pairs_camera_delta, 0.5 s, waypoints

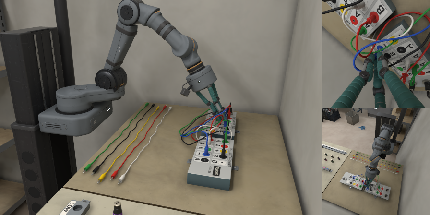R 229 38 1066, 49 86 15, -82 40 41, 8. Base. Camera 1340, 1 -93 -36

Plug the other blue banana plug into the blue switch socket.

position x=+9 y=+11 z=+5 rotation rx=+0.0 ry=+0.0 rz=+0.1 grip=-8 | base forward=+0 left=+0 turn_left=+0.0
